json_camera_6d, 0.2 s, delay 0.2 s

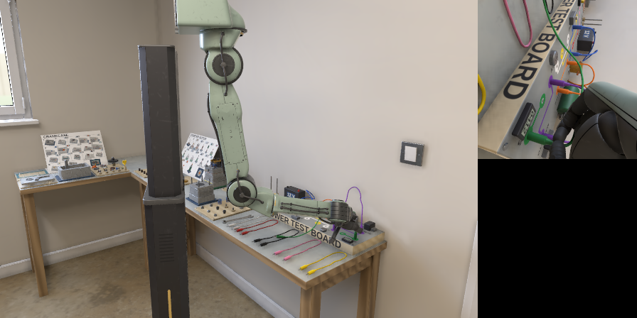R 479 282 1379, 80 48 36, -28 -22 93, 0, tips 23 47 128, 25 62 130, 8 54 75, -14 51 68. Base. Camera 671, 0 -97 -23
{"arm": {"position": [0.479, 0.282, 1.379], "rotation": [-0.529, 0.848, 0.041, -0.284, -0.222, 0.933], "gripper": 0.000, "thumb": [0.023, 0.047, 0.128], "index": [0.025, 0.062, 0.130], "middle": [0.008, 0.054, 0.075], "ring": [-0.014, 0.051, 0.068]}, "base": [0.000, 0.000, 0.000]}

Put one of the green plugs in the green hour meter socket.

{"arm": {"position": [0.479, 0.280, 1.380], "rotation": [-0.533, 0.845, 0.037, -0.285, -0.221, 0.933], "gripper": 0.000, "thumb": [0.027, 0.071, 0.112], "index": [0.031, 0.039, 0.113], "middle": [0.008, 0.054, 0.075], "ring": [-0.014, 0.051, 0.068]}, "base": [0.000, 0.000, -0.001]}
